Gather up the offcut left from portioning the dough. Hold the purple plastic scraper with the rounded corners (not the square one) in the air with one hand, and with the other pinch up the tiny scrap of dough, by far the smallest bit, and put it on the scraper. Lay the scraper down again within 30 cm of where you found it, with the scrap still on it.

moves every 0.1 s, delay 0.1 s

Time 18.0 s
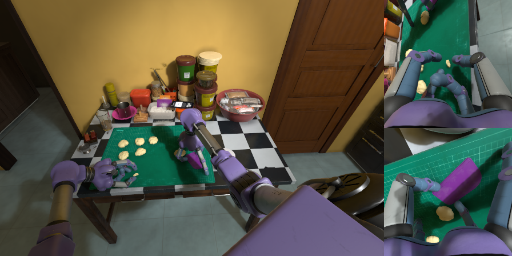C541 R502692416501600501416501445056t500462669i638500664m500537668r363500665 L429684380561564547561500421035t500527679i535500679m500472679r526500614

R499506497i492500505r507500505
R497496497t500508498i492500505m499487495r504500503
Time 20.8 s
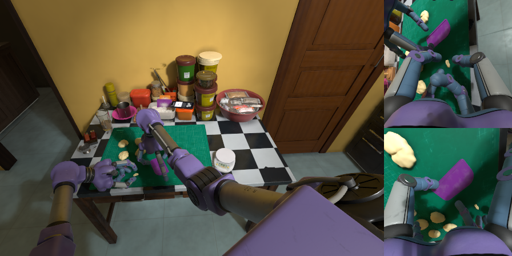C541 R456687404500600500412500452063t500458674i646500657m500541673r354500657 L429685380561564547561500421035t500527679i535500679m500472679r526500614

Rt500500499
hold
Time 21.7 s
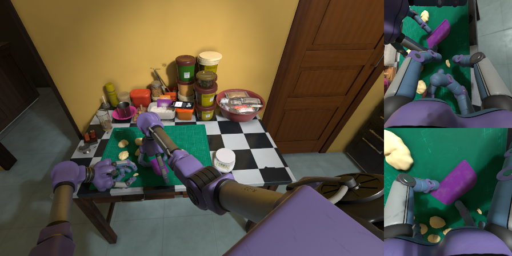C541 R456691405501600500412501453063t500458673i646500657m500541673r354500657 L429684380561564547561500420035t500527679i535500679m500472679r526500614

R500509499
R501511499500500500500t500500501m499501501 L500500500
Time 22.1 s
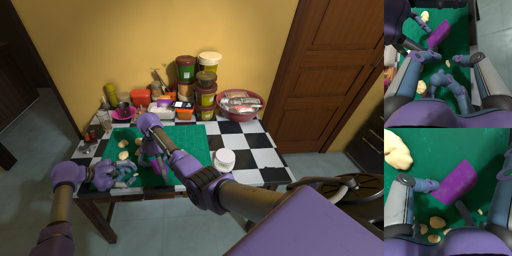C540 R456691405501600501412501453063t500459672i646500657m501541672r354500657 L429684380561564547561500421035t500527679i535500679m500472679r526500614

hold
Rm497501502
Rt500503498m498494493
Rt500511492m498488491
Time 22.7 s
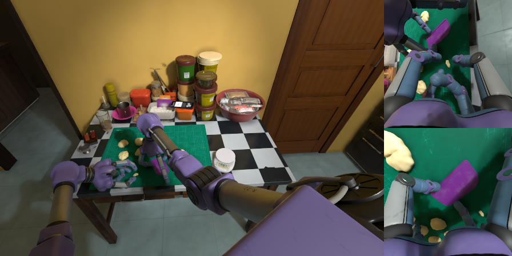C541 R456692405502600501412502453054t500463668i646500657m500537667r354500657 L429684380561564547561500420035t500527679i535500679m500472679r526500614

Rt500502501i496500503m500494499r506500505 L500500500
Rt500503501i493500506m500492499r507500506
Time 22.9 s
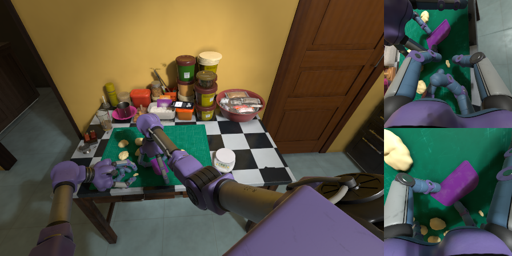C541 R456692405501600501412502453055t500463668i645500659m500538668r355500659 L429684380561564547561500420035t500527679i535500679m500472679r526500614

Ri492500506m500490497r508500506
Rt500505499i492500506r508500506
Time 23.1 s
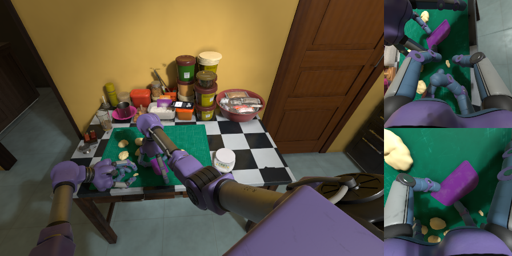C541 R456692405501600501412502453056t500462669i641500662m500538668r359500662 L429684380561564547561500421035t500527679i535500679m500472679r526500614

Rt500507498i492500506m500489496r508500506
Ri492500505r508500505
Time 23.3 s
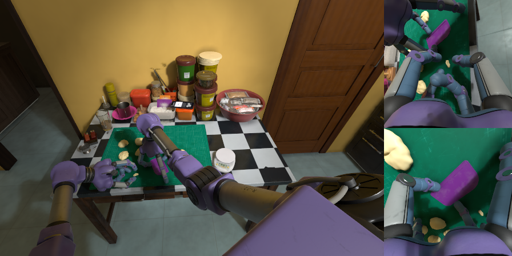C541 R456692405501600501412502453055t500462669i635500666m500537668r365500666 L429684380561564547561500420035t500527679i535500679m500472679r526500614

Ri492500505m500488495r508500505
R500506498t500508497i492500505m500487494r508500505
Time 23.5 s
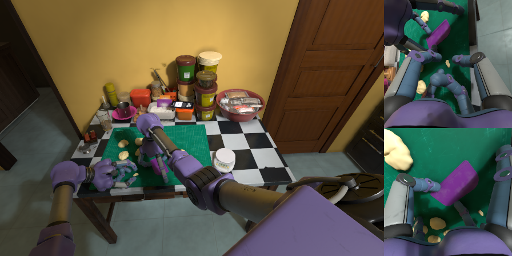C541 R456692405501600501412502453055t500463669i631500669m500537668r370500669 L429684380561564547561500420035t500527679i535500679m500472679r526500614

R500498498i492500505m500486494r508500505
R500488498i492500505r509500505 L500501501
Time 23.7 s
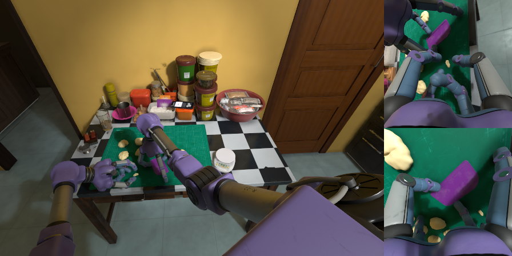C541 R456691405501600501412501453055t500462670i626500672m500537668r374500672 L429684380561564547561500420035t500527679i535500679m500472679r526500614

R501474500500501501500t500510494i493500504m500486492 L501503504
R501465502500503501500t500511493r505500502 L501507508
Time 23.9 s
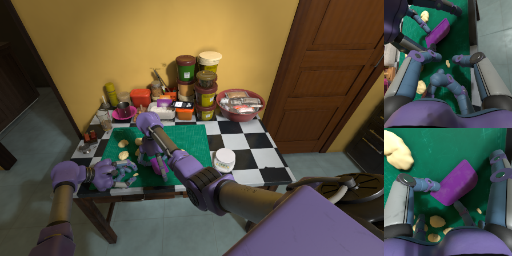C541 R456688405501600500412501453055t500462670i622500675m500536668r379500675 L429685380561564547561500420035t500527679i535500679m500472679r526500614

R502464505499505500500r504500502 L503510510
R502469507499507500500 L504509509
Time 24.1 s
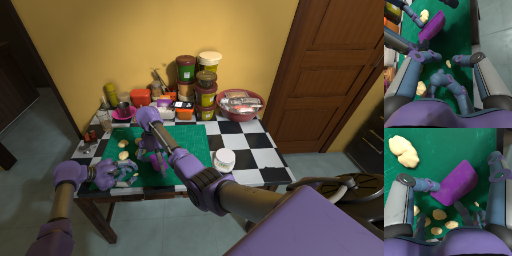C541 R456681405500600501411501455055t500462669i620500676m500537668r382500676 L429686382561564546561500420035t500527679i535500679m500472679r526500614

R502480507499507500500 L505508507
R502492505499506500500 L504505505
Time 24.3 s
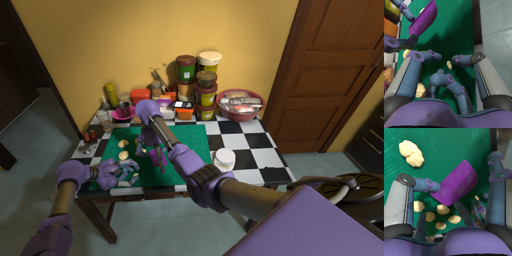C541 R457674407500600500408500461055t500462669i620500676m500537668r384500677 L431689384561564546560500420035t500527679i535500679m500472679r526500614

R501498503 L503503502
hold
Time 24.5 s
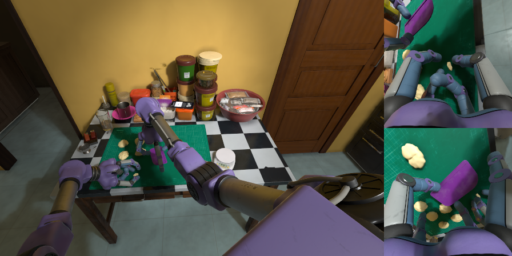C541 R457674408500600500407500464055t500462669i620500676m500537668r384500677 L431689384561564546560500420035t500527679i535500679m500472679r526500614

hold
hold
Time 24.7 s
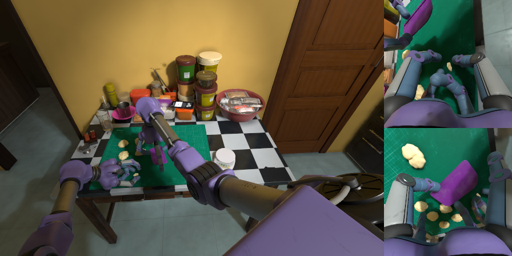C541 R457673408500600500407500464055t500462669i620500676m500537668r384500677 L431689384561564547561500420035t500527679i535500679m500472679r526500614

Lt500496501m500503500
hold
Lt500496501m500503500
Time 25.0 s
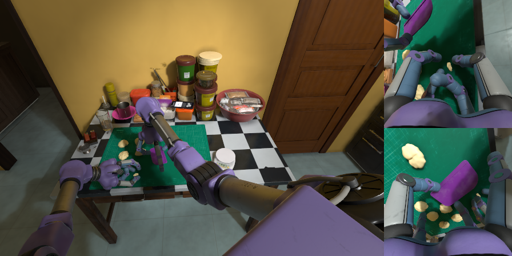C541 R457673408500600500407500464055t500462669i620500676m500537668r384500677 L431689384561564547561500420034t500527679i535500679m500473679r526500614

Lt500495500m500503500
Lt500495500m500503500
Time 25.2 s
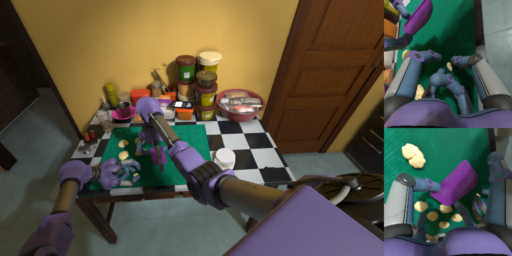C541 R457673408500600500407500464055t500462669i620500676m500537668r384500677 L431689384561564547561500420029t500524680i535500679m500475679r526500614

Lt500495500m500503500
Lt500495500m500503500
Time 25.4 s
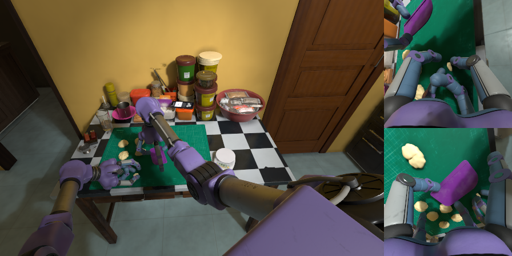C541 R457673408500600500407500464055t500462669i620500676m500537668r384500677 L431689384561564547561500420024t500520680i535500679m500476679r526500614

Lt500494499m500503500
Lt500494499m500503500
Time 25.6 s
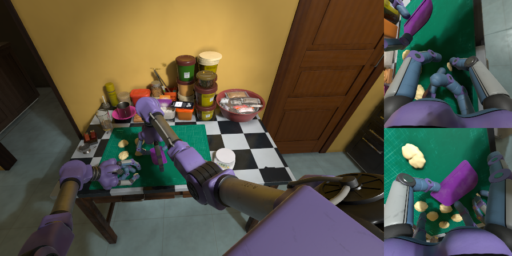C541 R457673408500600500407500464055t500462669i620500676m500537668r384500677 L431689384561564547561500420020t500518680i535500679m500478679r526500614

Lt500494499m500503500
Lt500493498m500503500
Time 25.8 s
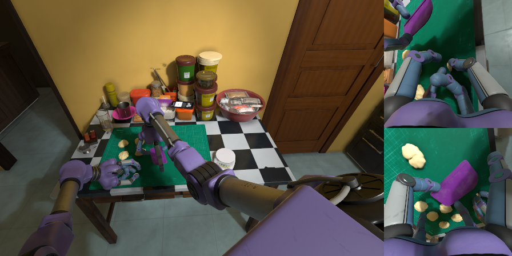C541 R457673408500600500407500464055t500462669i620500676m500537668r384500677 L431689384561564546561500420014t500514680i535500679m500480679r526500614

Lt500495498m500503500
Lm500503500
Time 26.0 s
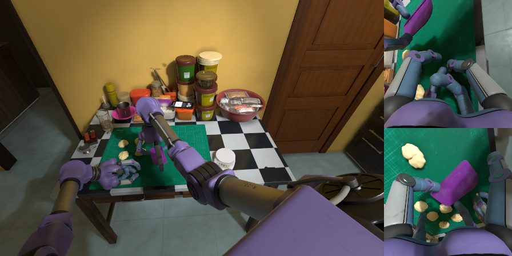C541 R457673408500600500407500464055t500462669i620500676m500537668r384500677 L431689384561564547561500420007t500508678i535500679m500482680r526500614

Rt500510495i503500498m501485492r497500498 Lm500503500
Lm500503500
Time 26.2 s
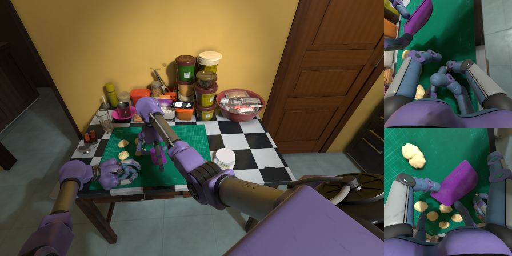C541 R457673408500600500407500464055t500462669i620500676m500537668r383500677 L431689384561564547561500420004t500507678i535500679m500484680r526500614

Lm500503500
Ri503500498r496500498 Lm500504499
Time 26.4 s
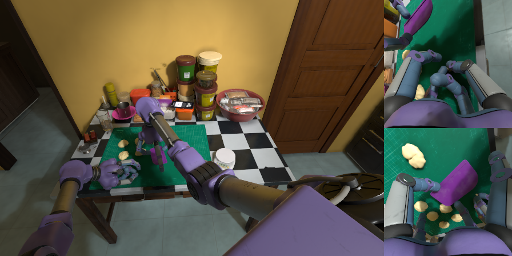C541 R457673408500600500407500464055t500462669i622500674m500537668r382500676 L431689384561564547561500420002t500507678i535500679m500485680r526500614

Ri503500498r496500497 Lm500505499
Rr496500497 Lm500505498
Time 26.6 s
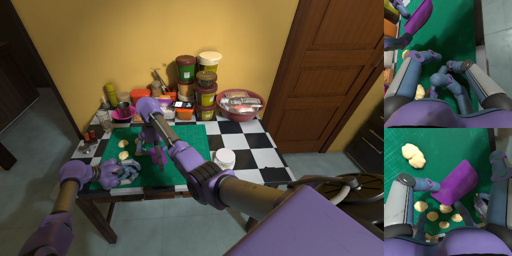C541 R457673408500600500407500464055t500462669i624500673m500537668r379500674 L431689384561564547561500420000t500507678i535500679m500487680r526500614

Ri503500498r496500497 Lm500505498
Ri503500498r494500496
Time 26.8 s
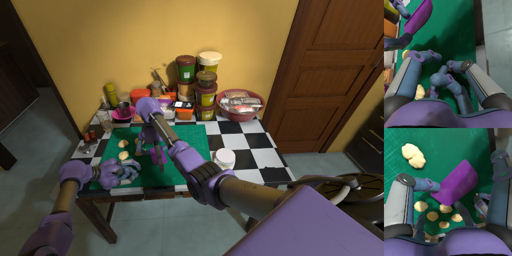C541 R457673408500600500407500464055t500462669i625500672m500537668r377500672 L431689384561564547561500420000t500508678i535500679m500488679r526500614

hold
hold
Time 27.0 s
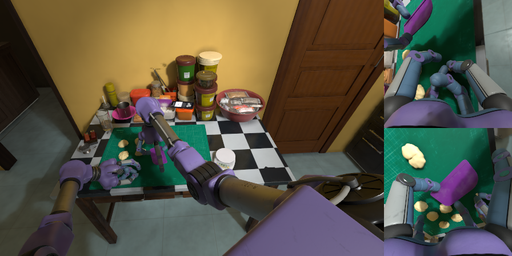C541 R457673408500600500407500464055t500462669i627500671m500537668r374500671 L431689384561564547561500420000t500508678i535500679m500488679r526500614

L500489501500500499500
L502476500501500497500
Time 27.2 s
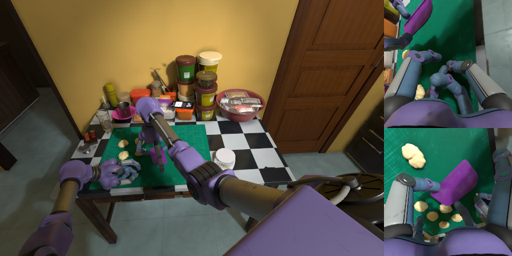C541 R457673408500600500407500464055t500462669i627500671m500537668r372500669 L431689384561564546561500420000t500508678i535500679m500489679r526500614

L506468498503500493500
R499499500 L510468496505500488500
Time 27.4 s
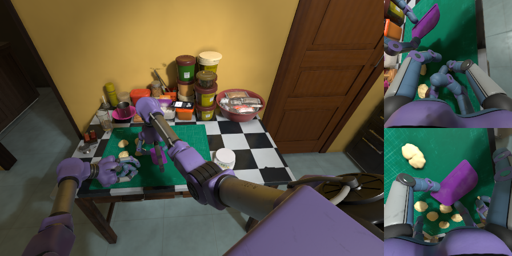C541 R457673408500600500407500464055t500462669i627500671m500537668r372500669 L432683384562562547561499421000t500508678i535500679m500489679r526500614

R494499497 L512473496506500485500
R489499492 L513480496506499484500
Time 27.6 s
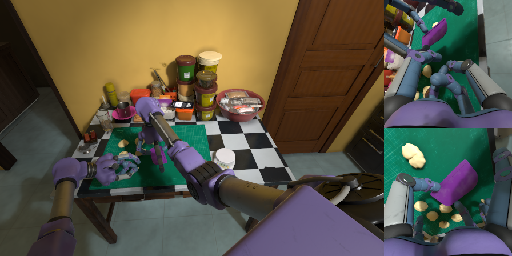C541 R457673408500600500407500464055t500462669i627500671m500537668r372500669 L434676384568554550561497421000t500508678i535500679m500489679r526500614

R484498488 L513485496506499484500
R482498487 L513487496507500484500
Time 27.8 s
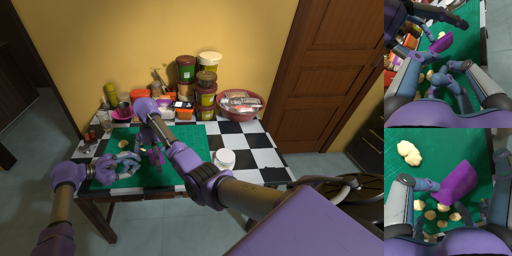C541 R454673405500600500407500464055t500462669i627500671m500537668r372500669 L437672383573544553561494421000t500508678i535500679m500489679r526500614

R481498488 L513490496507500484500
R484498489 L514494497506499485500
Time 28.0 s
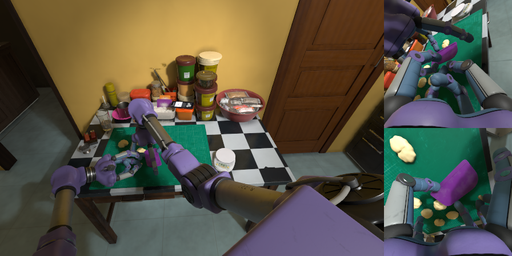C541 R449673402500600500407500464055t500462669i627500671m500537668r372500669 L441668382578530555560490421000t500508678i535500679m500489679r526500614

R488498491 L514498500504499488500
R492499494 L512503502503500492500
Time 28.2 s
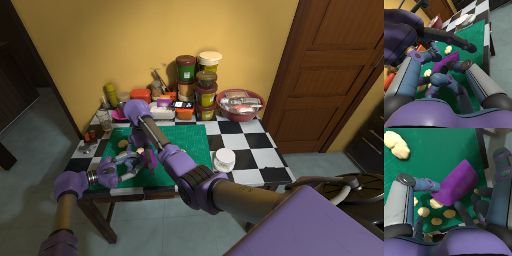C541 R447672400500600500407500464055t500462669i627500671m500537668r372500669 L443667382579523557560488421000t500508678i535500679m500489679r526500614

R496500497 L507507503
R498500499 L503509501
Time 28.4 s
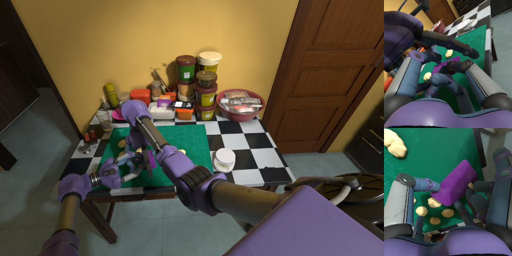C541 R445672399500600500407500464055t500462669i627500671m500537668r372500669 L446668383580518557559486421000t500508678i535500679m500489679r526500614

hold
L500502500500500500500
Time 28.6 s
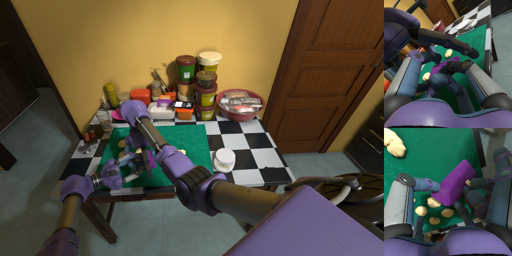C541 R445672399500600500407500464055t500462669i627500671m500537668r372500669 L446670383580518557559486421000t500508678i535500679m500489679r526500614

L500501500
hold
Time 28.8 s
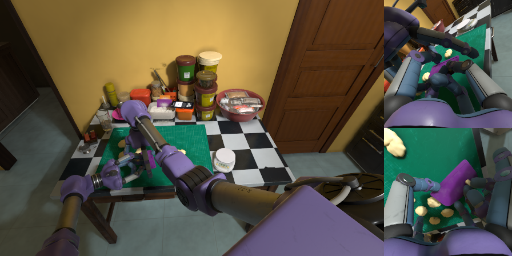C541 R445672399500600500407500464055t500462669i627500671m500537668r372500669 L446670383580518557559486421000t500508678i535500679m500489679r526500614

Lt500505501m500497501
hold
Lt500505501
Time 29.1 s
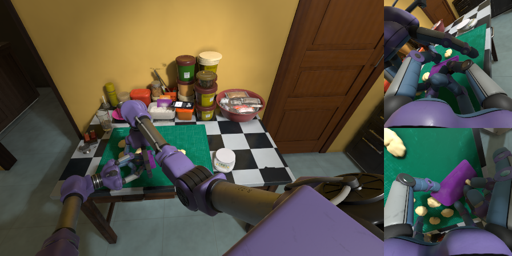C541 R445672399500600500407500464055t500462669i627500671m500537668r372500669 L446670383580518557559486421001t500509678i535500679m500489679r526500614

Lt500505501m500497501
Lt500505501m500497501
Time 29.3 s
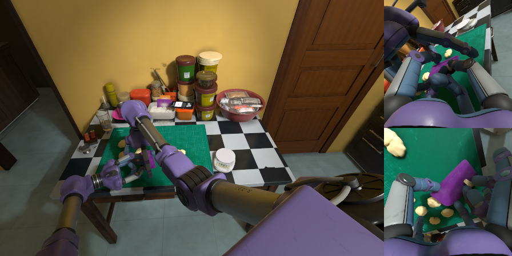C541 R445672399500600500407500464055t500462669i627500671m500537668r372500669 L446670383580518557559486421008t500513679i535500679m500486680r526500614

Lt500505501m500497501
Lt500505500m500497500
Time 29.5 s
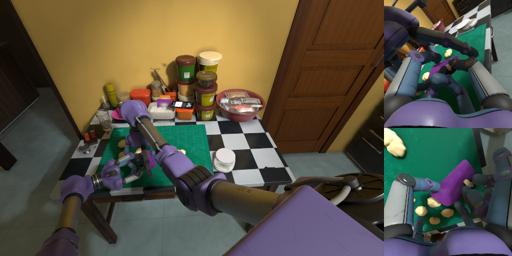C541 R445672399500600500407500464055t500462669i627500671m500537668r372500669 L446670383580518557559486421012t500516680i535500679m500484681r526500614

Lt500505500m500497500
Lt500505500m500497500
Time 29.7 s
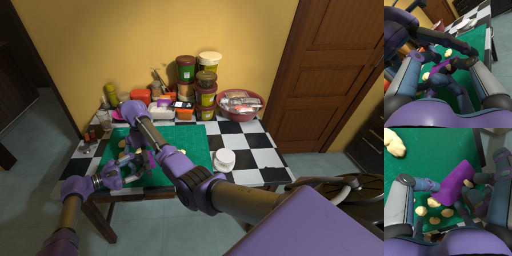C541 R445672399500600500407500464055t500462669i627500671m500537668r372500669 L446670383580518557559486421018t500520680i535500679m500483681r526500614

Lt500501499m500497500
Lt500500499m500497500
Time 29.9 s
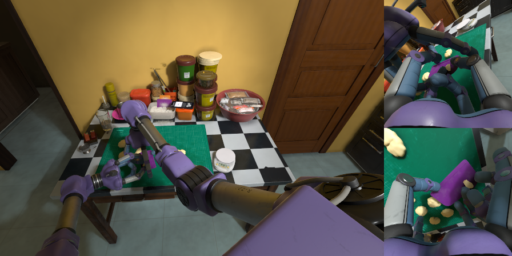C541 R445672399500600500407500464055t500462669i627500671m500537668r372500669 L446670383580518557559486421022t500522680i535500679m500481681r526500614

Lm500497500
Lm500497500
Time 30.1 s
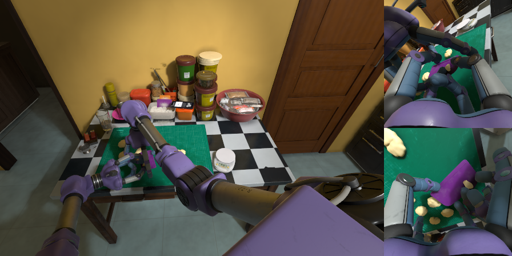C541 R445672399500600500407500464055t500462669i627500671m500537668r372500669 L446670383580518557559486421023t500522679i535500679m500480681r526500614

Lm500497500
hold
Lm500499499
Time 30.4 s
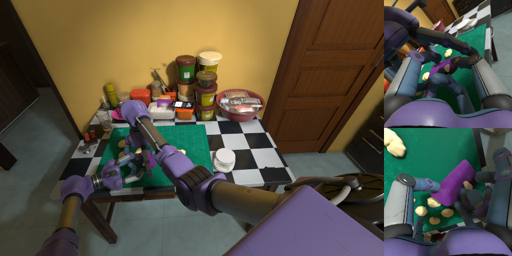C541 R445672399500600500407500464055t500462669i627500671m500537668r372500669 L446670383580518557559486421026t500522679i535500679m500477681r526500614

Lm500500499
R500502500 L498498498m500501499
R501504501 L495495495
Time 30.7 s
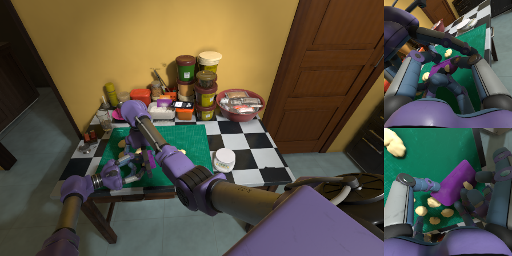C541 R445672399500600500407500464055t500462669i627500671m500537668r372500669 L446670383580518557559486421025t500522679i535500679m500477680r526500614

R508505505500502500500 L488491491
R516506509500505500500 L481488488
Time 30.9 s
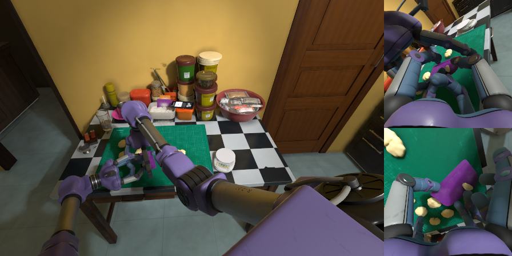C541 R446673400500600500406500465055t500462669i627500671m500537668r372500669 L444668381580518557559486421025t500522679i535500679m500477680r526500614

R521506510500509500500 L475486484
R522506510500513500500 L473486482
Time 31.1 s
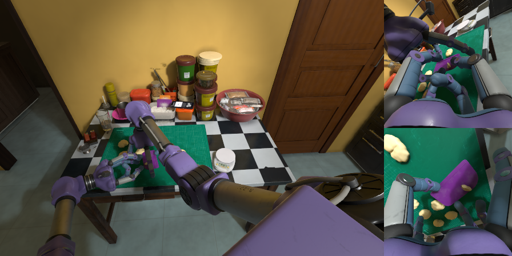C541 R450674402500600500405500469055t500462669i627500671m500537668r372500669 L440666379580518557560486421025t500522679i535500679m500477680r526500614

R522506509500516500500 L477488484
R522508509500517500500 L483492489
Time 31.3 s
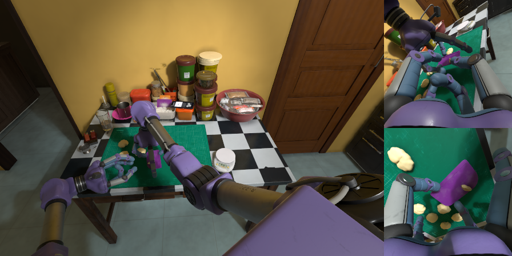C541 R454676404500600500402500479055t500462669i627500671m500537668r372500669 L434663375580518557560487421025t500522679i535500679m500477680r526500614

R520515507500516500500 L492496495
R517521507500514500500 L497499498
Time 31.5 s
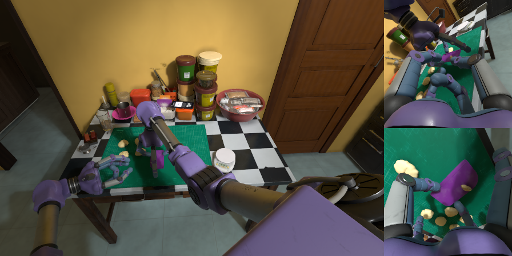C541 R459678406500600500400500491055t500462669i627500671m500537668r372500669 L431661373580518557560487421025t500522679i535500679m500477680r526500614

R512526505500510500500
R507527503500506500500
